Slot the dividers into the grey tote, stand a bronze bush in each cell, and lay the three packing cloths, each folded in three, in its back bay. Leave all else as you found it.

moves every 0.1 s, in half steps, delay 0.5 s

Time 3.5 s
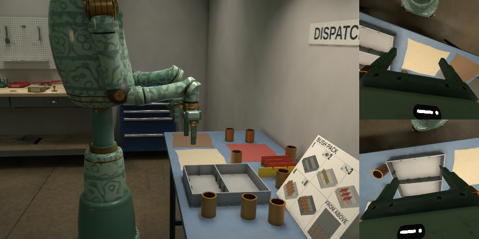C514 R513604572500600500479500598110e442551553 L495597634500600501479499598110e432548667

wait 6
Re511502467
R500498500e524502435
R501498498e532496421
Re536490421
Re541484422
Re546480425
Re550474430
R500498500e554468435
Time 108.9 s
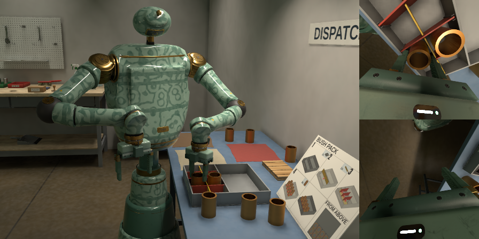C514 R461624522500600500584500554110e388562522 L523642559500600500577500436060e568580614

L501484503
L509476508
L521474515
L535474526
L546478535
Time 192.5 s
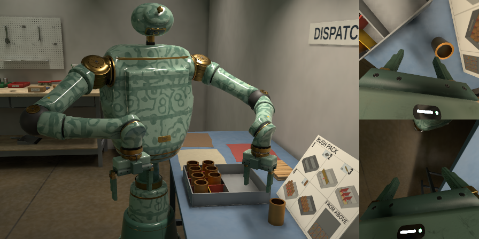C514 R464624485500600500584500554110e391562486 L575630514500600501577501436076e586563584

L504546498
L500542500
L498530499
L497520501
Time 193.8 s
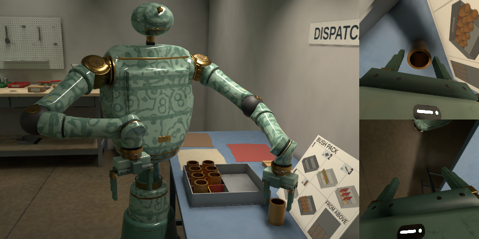C514 R464624486500600500584500554110e391562486 L590643506500600500577500436073e577567574

L500498500500500500490
L500498500500500500490
hold
hold
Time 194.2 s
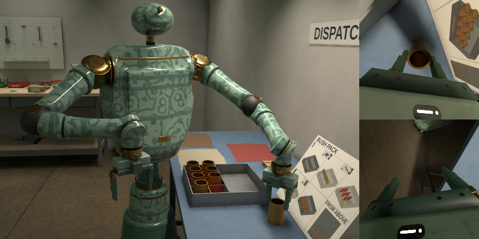C514 R464624486500600500584500554110e391562486 L590643506500600500577500436056e577567574

hold
hold
L500492500
L500482500
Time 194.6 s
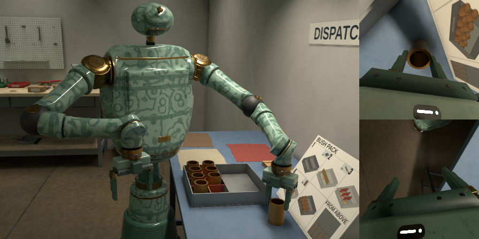C514 R464624486500600500584500554110e391562486 L590643506500600500577500436056e577567574

L500466500
L500452500
L498438499
L499430502
L499428502
L496432502
L489440507
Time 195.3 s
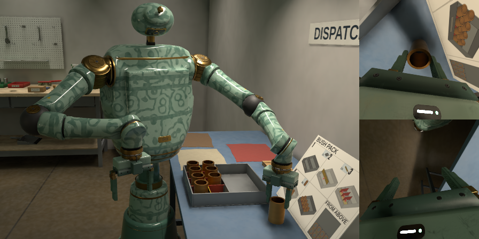C514 R464624485500600500584500554110e391562486 L590639506500600500577500436056e579565575

L479450515
L465464526
L455476536
L445486544
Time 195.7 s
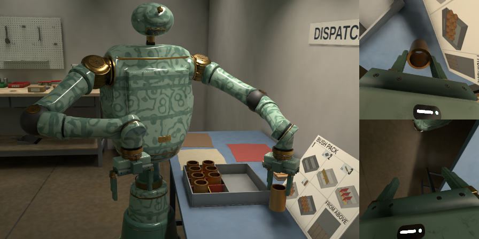C514 R464624485500600500584500554110e391562486 L590628506500600500577500436056e583561577

L439492547
L436496547
L436496547
L436496547
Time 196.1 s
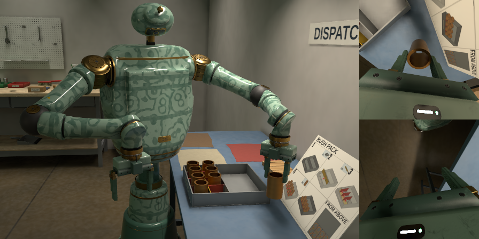C514 R464624485500600500584500554110e391562486 L586618509500600500577500436056e587557581

L435496549
L435496549
L435496549
L435496549
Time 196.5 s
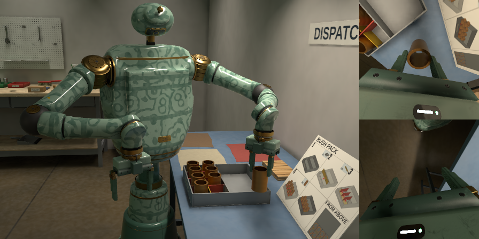C514 R464624485500600500584500554110e391562486 L574617518500600500577499436056e591557588

L438496549
L442500544
L448506539
L461514530
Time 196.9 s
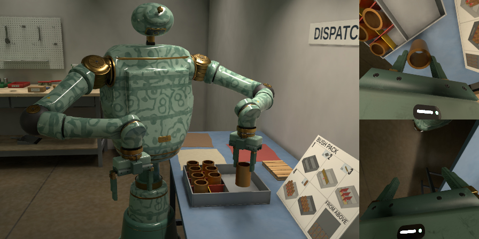C514 R464624485500600500584500554110e391562486 L561617528500600500577499436056e592558593

L473520521
L485524512
L494524506
L497516501
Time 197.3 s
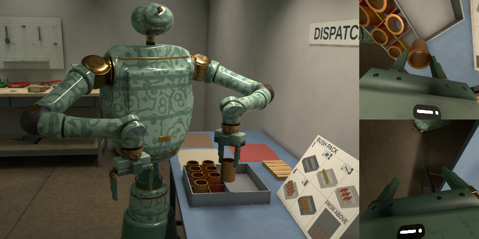C514 R464624486500600500584500554110e391562486 L548617538500600500577499436056e593558594

L498508499
L500502500
hold
hold
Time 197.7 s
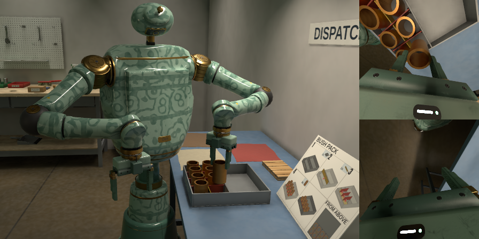C514 R464624486500600500584500554110e391562486 L542622542500600500577500436056e591562595

hold
L499498502
L499500502
L499504502
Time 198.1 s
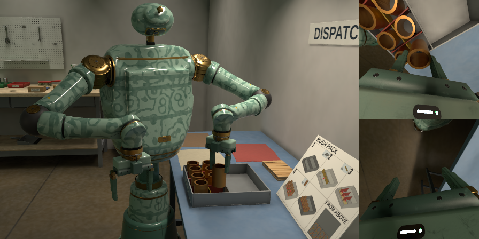C514 R464624485500600500584500554110e391562486 L542625542500600500577500436056e590564595

L500506500
L500506500
L497506501
L497506501
L499506502
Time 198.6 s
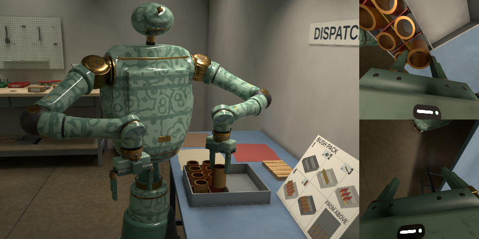C514 R464624485500600500584500554110e391562486 L542626542500600500577500436056e590564595

L502506501
L499508502
L499506502
L499506502
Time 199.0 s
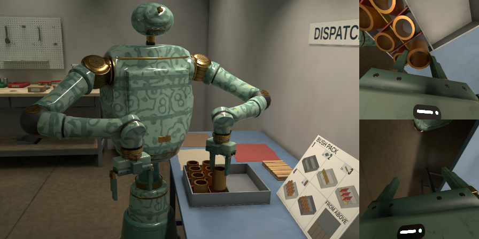C514 R464624485500600500584500554110e391562486 L542628542500600500577500436056e590565595

L500506500
L500506500
L499506502
L499506502
